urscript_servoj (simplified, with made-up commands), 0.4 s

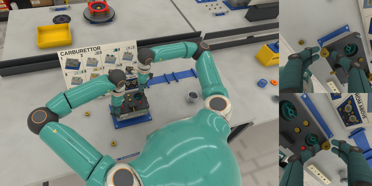R joints 103 62 -60 118 -82 99 -50, 429 -135 135, 0 -1 -100, 63 -78 1, 30, tips 0 -24 146, 12 23 147, -12 23 146. L joints 115 49 -71 116 -79 92 44, 392 39 134, 1 2 -100, 65 -76 -1, 30, tips 0 24 145, 12 -24 147, -12 -24 146. Torso joints 413. Base. Camera -35 287 932, 45 -40 -80, -60 -80 6
right: servoj([1.7911, 1.0898, -1.0462, 2.0517, -1.4281, 1.7192, -0.8707])
right: rq_move(195)
right: set_thumb([0.000, -0.024, 0.146])
right: set_index([0.012, 0.023, 0.147])
right: set_middle([-0.012, 0.023, 0.146])
left: servoj([2.0045, 0.8487, -1.2347, 2.0298, -1.3844, 1.6126, 0.7642])
left: rq_move(193)
left: set_thumb([0.000, 0.024, 0.145])
left: set_index([0.012, -0.024, 0.147])
left: set_middle([-0.012, -0.024, 0.146])
set_torso([0.413])
set_base([0.000, 0.000, 0.0000])

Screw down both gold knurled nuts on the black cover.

right: servoj([1.7581, 1.0902, -1.0133, 2.0609, -1.4423, 1.7307, -1.7216])
left: servoj([2.0496, 0.8659, -1.3035, 2.0214, -1.3504, 1.5553, 1.6709])
left: set_index([0.012, -0.023, 0.147])
left: set_middle([-0.012, -0.023, 0.146])
set_torso([0.414])
